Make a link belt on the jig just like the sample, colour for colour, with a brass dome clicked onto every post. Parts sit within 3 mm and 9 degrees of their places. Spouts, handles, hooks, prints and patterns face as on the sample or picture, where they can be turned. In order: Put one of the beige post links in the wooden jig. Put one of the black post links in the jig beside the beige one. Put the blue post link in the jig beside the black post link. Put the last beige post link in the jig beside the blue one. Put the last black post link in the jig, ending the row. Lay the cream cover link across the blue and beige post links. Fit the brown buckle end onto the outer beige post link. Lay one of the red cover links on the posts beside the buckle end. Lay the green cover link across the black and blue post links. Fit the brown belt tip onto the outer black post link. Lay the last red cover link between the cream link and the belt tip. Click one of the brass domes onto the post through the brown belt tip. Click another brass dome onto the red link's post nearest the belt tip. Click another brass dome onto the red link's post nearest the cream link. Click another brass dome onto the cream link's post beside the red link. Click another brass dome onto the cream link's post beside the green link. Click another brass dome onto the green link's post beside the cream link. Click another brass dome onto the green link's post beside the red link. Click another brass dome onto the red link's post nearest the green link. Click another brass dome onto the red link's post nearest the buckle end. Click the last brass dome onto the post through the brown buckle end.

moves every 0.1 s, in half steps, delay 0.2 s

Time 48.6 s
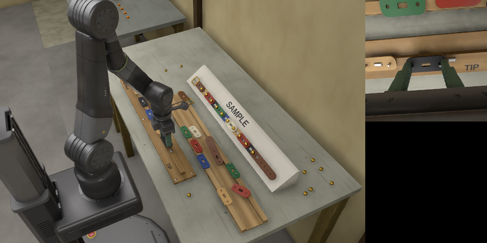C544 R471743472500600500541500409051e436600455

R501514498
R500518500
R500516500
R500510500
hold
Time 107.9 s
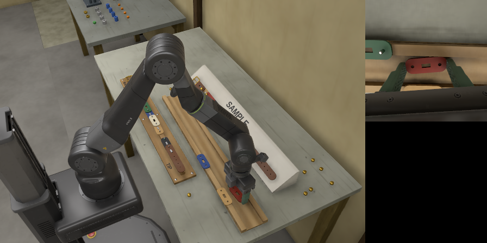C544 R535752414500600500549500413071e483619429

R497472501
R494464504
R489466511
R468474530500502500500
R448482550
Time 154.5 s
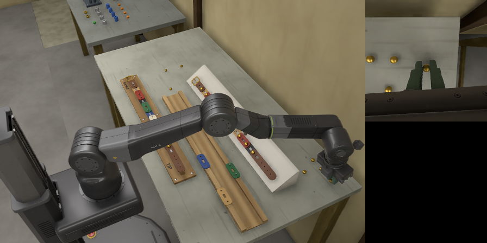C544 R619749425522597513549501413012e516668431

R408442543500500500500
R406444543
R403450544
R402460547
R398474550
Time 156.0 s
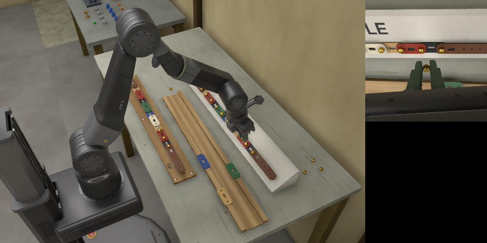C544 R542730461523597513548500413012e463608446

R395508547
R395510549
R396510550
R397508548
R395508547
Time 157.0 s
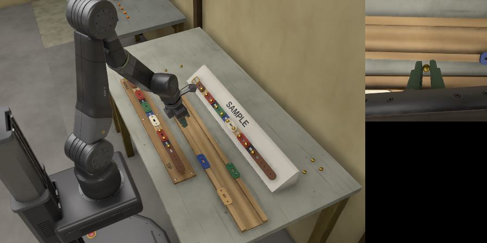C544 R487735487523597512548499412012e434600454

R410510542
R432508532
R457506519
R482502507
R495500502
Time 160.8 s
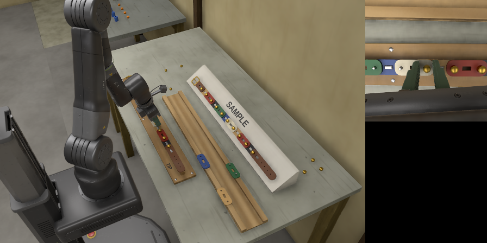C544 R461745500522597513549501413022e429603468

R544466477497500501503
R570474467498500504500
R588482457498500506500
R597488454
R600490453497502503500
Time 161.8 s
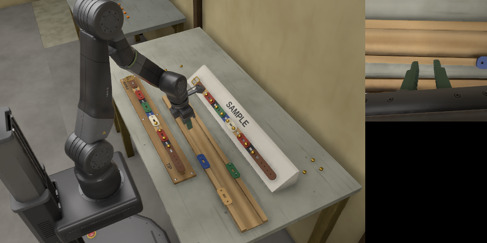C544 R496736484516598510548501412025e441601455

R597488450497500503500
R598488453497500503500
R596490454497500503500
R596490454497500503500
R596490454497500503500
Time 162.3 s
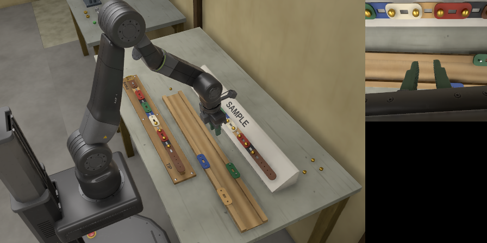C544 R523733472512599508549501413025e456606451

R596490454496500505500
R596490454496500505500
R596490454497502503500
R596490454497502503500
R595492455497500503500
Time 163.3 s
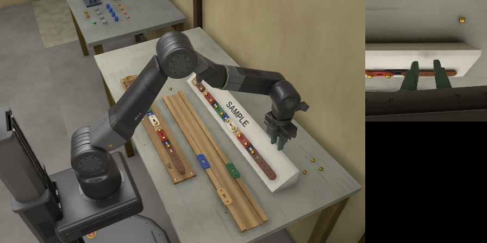C544 R576730447503600502548500412025e491628444

R569560466
R554564475497500501500
R537550483
R524530490
R508512497
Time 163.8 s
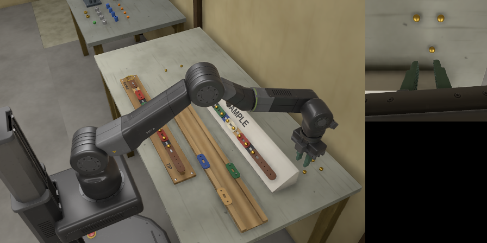C544 R596742437500600500548501412025e509652441

R500502500
hold
hold
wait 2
R495498502
R494496504
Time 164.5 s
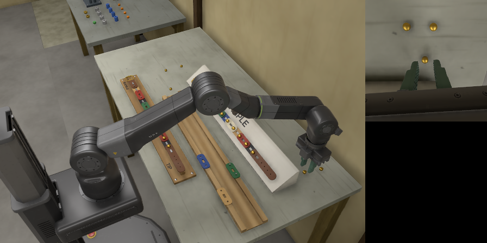C544 R600747436500600500548500412025e512658440

hold
hold
hold
R497512501
R497528501
R497534501
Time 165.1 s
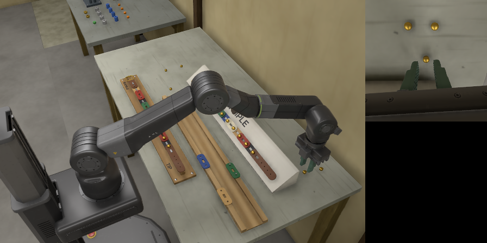C544 R599747436500600500548500412025e511657441

R497528501
R496514500
hold
hold
R500498500500500500475
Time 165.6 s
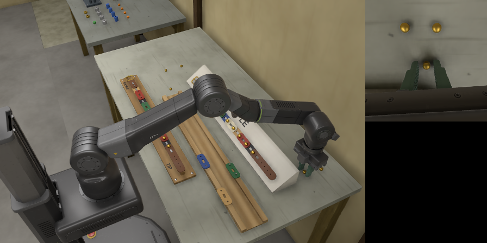C544 R599754436500600500548500412025e513661441

hold
R497498501
hold
hold
hold
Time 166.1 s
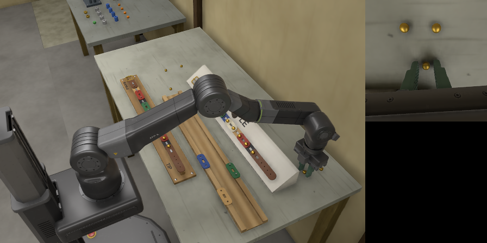C544 R599754436500600500548500412024e513661441

R498496499
R497486501
R494470504
R480448511
R463430517
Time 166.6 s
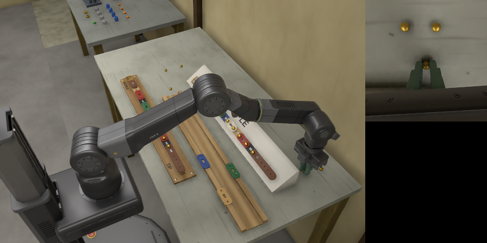C544 R599752436500600500548500412012e513660441

R446418525
R434416533
R420432540
R408452548
R400474551
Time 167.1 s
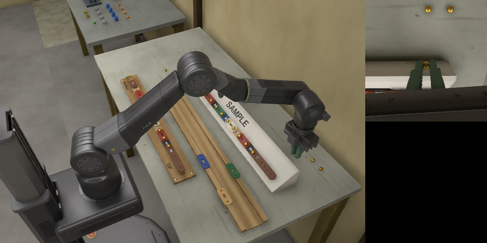C544 R587733443501600500548500412012e502642443

R398490552
R398500552
R398502552
R396504551
R396508551
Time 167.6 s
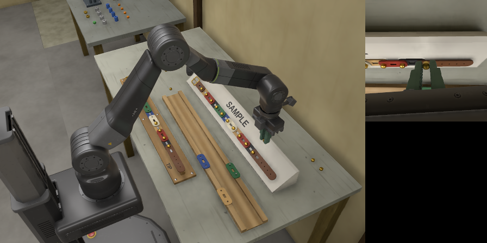C544 R560729456500600500548500412012e483622448

R396508551
R398508552
R398508552
R398508552
R396508551
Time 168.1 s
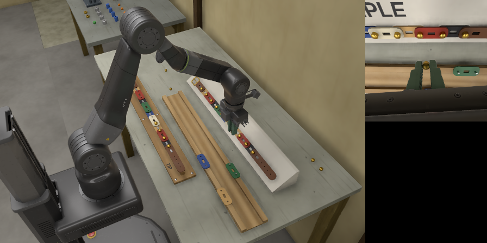C544 R533731470500600500548500412012e467612453

R396508550
R398508550
R398508550
R398508552
R398508552
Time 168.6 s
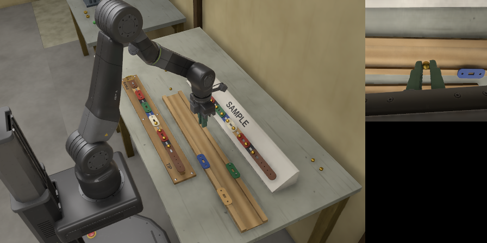C544 R505734484500600500548499412012e451606458

R398510550
R396510550
R398508552
R398508550
R404508548
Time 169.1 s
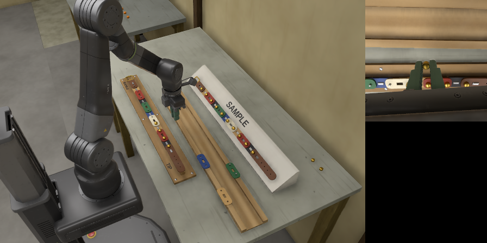C544 R478736498501600499548499412012e438603463

R411508545
R433506535
R458504521
R481500509
hold
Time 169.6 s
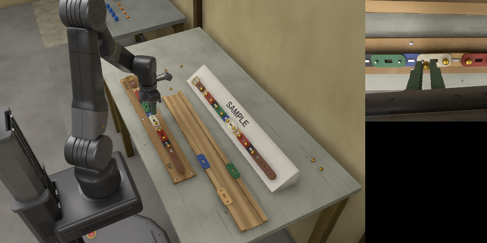C544 R456739510501600499548499412012e426603468

hold
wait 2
R501500498
R503502497
R504500495
R502500496
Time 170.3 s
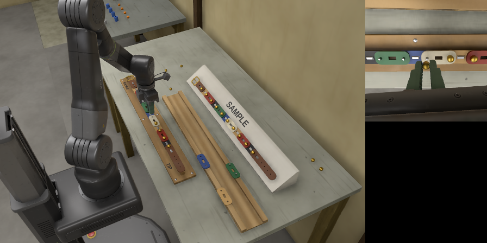C544 R454739510500600500548500412012e425603468

hold
hold
R499508497
R497518497
R499524497
R501524498
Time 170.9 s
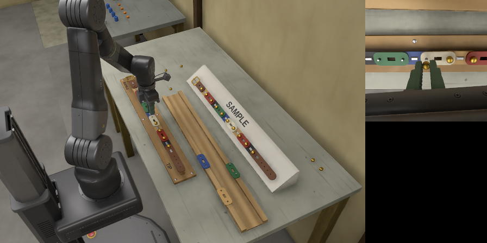C544 R455740510500600500548500412012e426603469

R501520498
R501514498
R499516497
R499516497
hold
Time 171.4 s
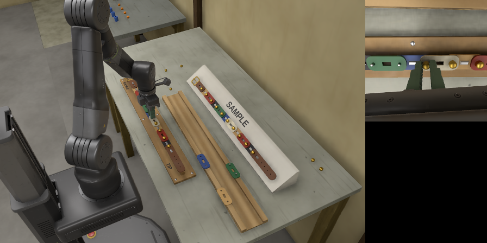C544 R455745510500600500548500412012e427606474

hold
hold
R499506497
R501502498500500500510
R501500498
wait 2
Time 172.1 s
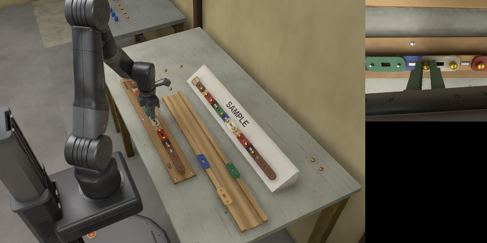C544 R454746510500600500548500412012e427606474

hold
R499492497
R499486497
R501484498
R500486500
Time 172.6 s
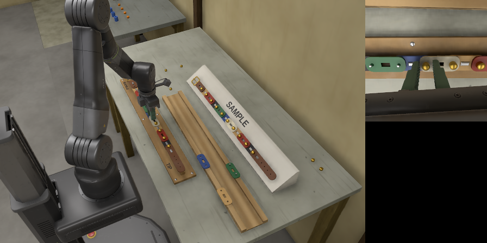C544 R454745510500600500548500412022e427606474

R500490500
hold
hold
R501500498500500500478
hold
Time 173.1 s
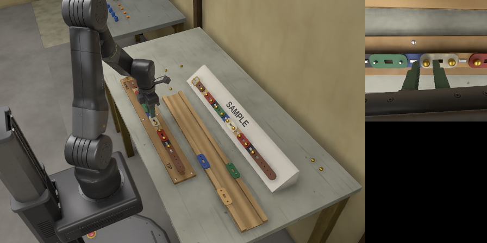C544 R454743510500600500548500412022e426604472

hold
hold
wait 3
R501502498
R501506498
R499508497
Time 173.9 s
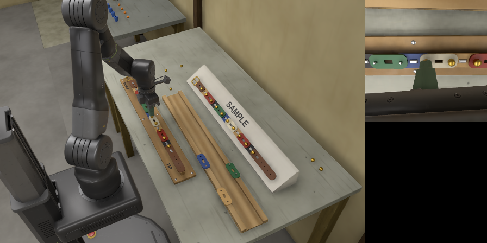C544 R455743510500600500548500412000e426604472

R499508497
R499512497
R499516497
R499518497499500502500
R501522498
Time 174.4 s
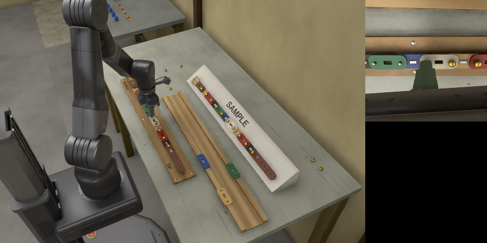C544 R455743510501600500548500412000e427605473

hold
hold
R499508497
R502496496
R509484493500500500500
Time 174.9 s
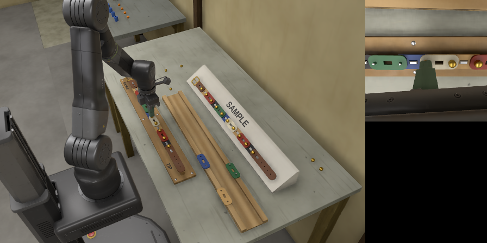C544 R455744510500600500548500413000e427605473

R523474488501500498525
R550474475
R576482465501500498500
R593486459
R599488455502500496500
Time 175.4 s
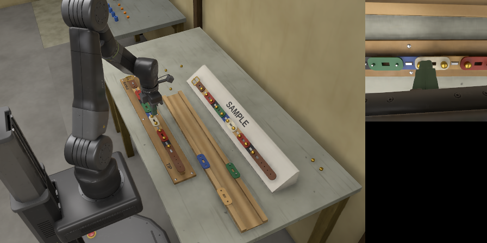C544 R460740508501600500548500413008e428603468

R600490453
R600490453502500496500
R601488456502500496500
R601488456502500496500
R600488453500500496500
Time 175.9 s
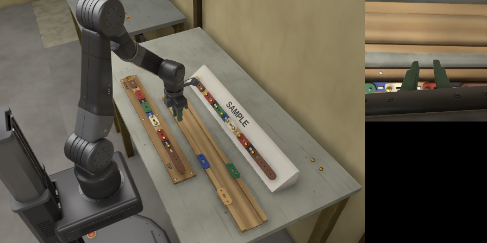C544 R486737496502600502548501412025e440603463

R600490453500500496500
R599488455502500496500
R599488455502500496500
R599488455500500496500
R599490455500500496500
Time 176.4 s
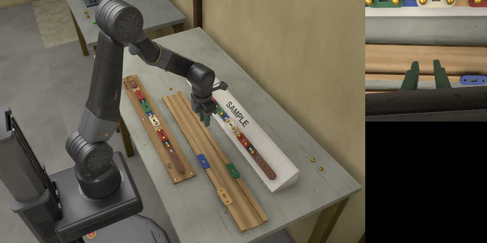C544 R513734485505600503548501413025e453606458

R599490455502500496500
R597488454502500496500
R597488456502500496500
R599490457502500494500
R599492455
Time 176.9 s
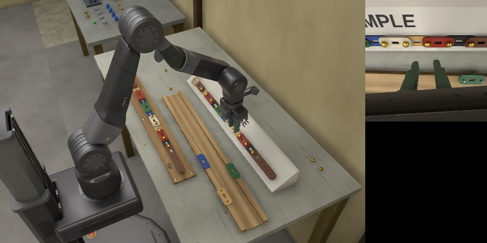C544 R540731473507600505549501413025e467612454

R597494454500500496500
R599496457
R599500457502500496500
R597506456
R594516457502502496500
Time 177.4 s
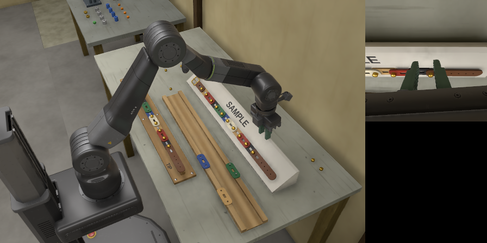C544 R567729461510599506549500413025e483622449

R593526459502502494500
R593536459
R591540460502500496500
R588544461
R583542463500500496500
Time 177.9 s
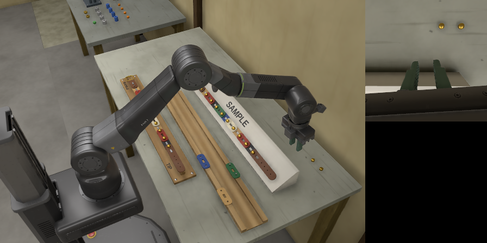C544 R594735450512599508548501412025e501640445

R575538467
R556526476502500496500
R535514484
R513502495
R503500499
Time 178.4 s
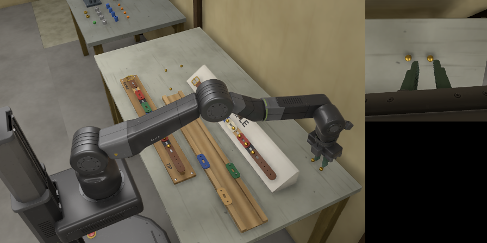C544 R615746440514599508548500412025e515667440

hold
hold
hold
hold
R495496502
R494496504
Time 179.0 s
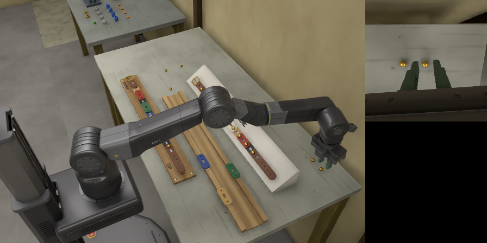C544 R617747439515599509548500412025e517671440

hold
hold
hold
R497512501
R497526501
R497532501
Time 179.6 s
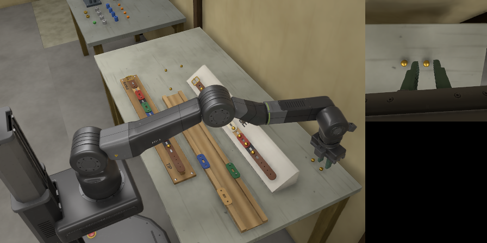C544 R616747440515599509548500412025e516670440

R497526501
R497514501
hold
hold
R497498501501500498475
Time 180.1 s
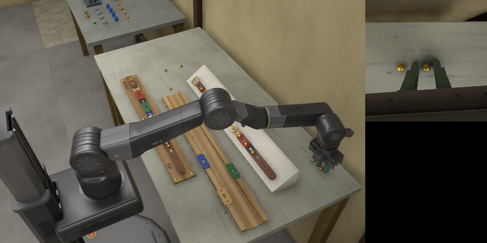C544 R617753440515599509548500412025e517673440

hold
hold
hold
hold
hold
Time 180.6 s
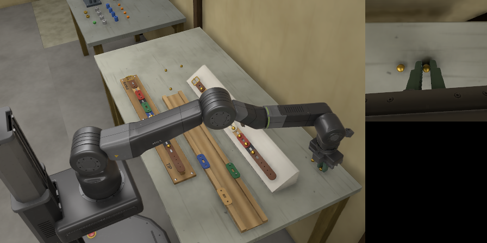C544 R617753440515598509548500412013e517673440

R496494500
R496484500
R490470502
R470458515
R445446527
R425442538
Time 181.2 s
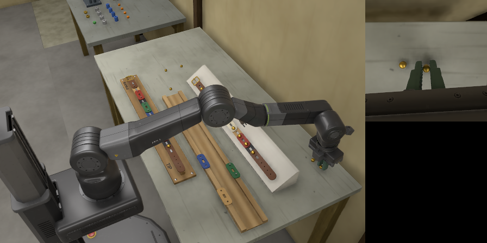C544 R615750440515598509548500412012e516670440

R412446543
R410450544
R409450546
R407456545
R404462546
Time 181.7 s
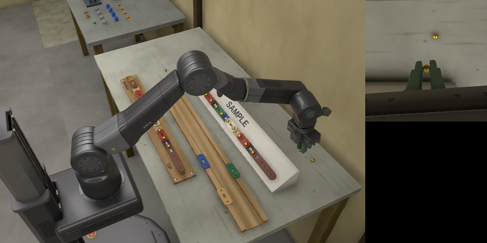C544 R595736451516598509548500412012e502642444

R402472547
R401482549
R399492549
R399498549
R399502549
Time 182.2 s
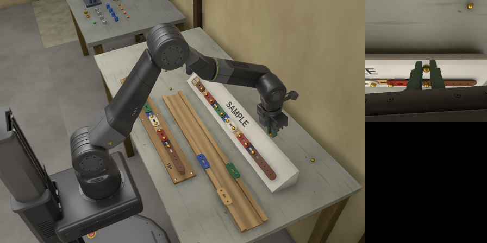C544 R569728464516598509548500412012e483622449

R401504549
R401506549
R399508549
R399508549
R400508547
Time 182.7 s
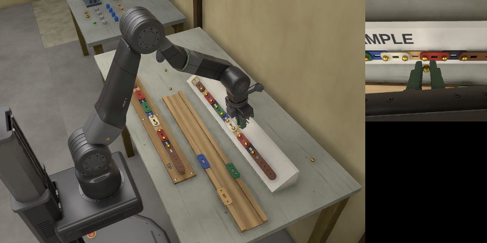C544 R542730477516598508548500412012e467612454

R400508547
R401508549
R401510549
R400510547
R400508547
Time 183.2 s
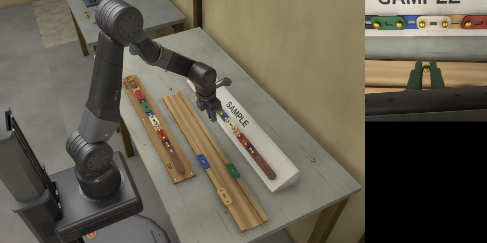C544 R516732490516598508548500412012e452606458

R399508549
R401508549
R402508547
R402508547
R400510547
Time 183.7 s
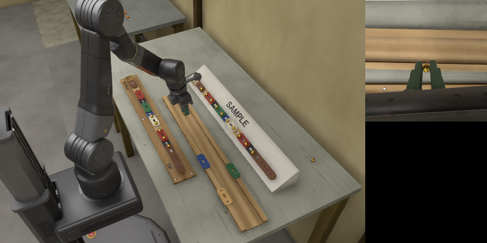C544 R489735503516598508548499412012e439603463

R400510547
R402508547
R407508545
R416508540
R437506530
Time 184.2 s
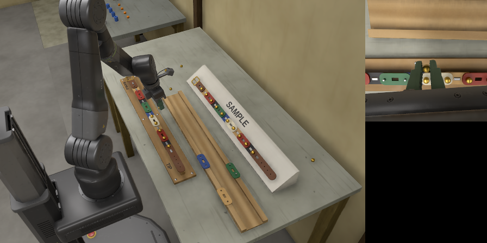C544 R463737516516598508548499412012e426603468

R461504520
R483502508
hold
R501498498
hold
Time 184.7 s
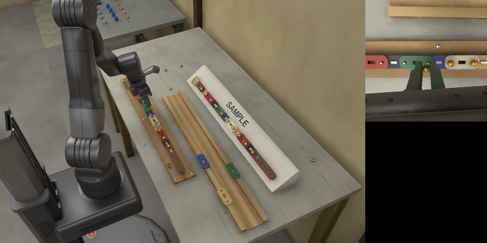C544 R450739522516598508548500412012e420604472

R501500498
R503508497
R503518497
R501524498
R501524498
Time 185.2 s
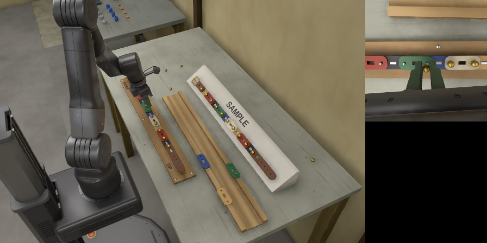C544 R451740522516598508548500412012e420604472

R501520498
R501516498
R501516498
R500522500
hold
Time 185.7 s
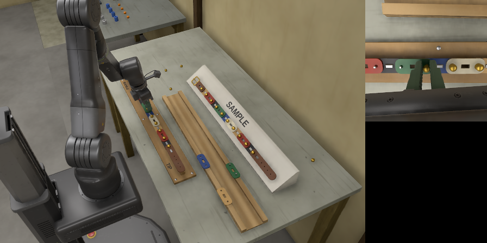C544 R451745522516598508548500412012e421606477

R501514498499500502500
hold
hold
hold
R500504500
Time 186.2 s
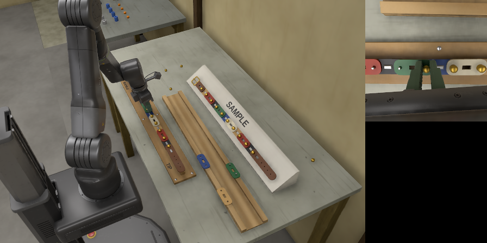C544 R451746522515598509548500412012e421607478

R500500500500500500510
R500498500
hold
hold
hold
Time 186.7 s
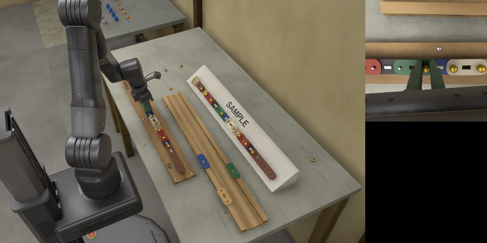C544 R451746522516598508548500412012e421607478

R501500498
R501498498
R502486496
R506474496
R525466487
R551466476499500502503
